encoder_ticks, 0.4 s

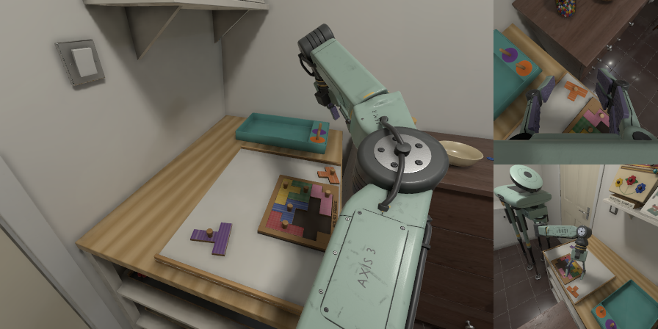R joints 38 115 -89 50 -106 98 72, 900 -247 1022, 24 -52 -82, -91 -42 0, 72. Torso joints 533. Base. Camera 245 6 1282, 83 5 -55, 6 -100 0
2484,3361,1040,2615,845,3166,2865,72,533,0,0,2048

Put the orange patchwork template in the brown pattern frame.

2525,3323,1033,2707,837,3142,2928,30,533,0,0,2048
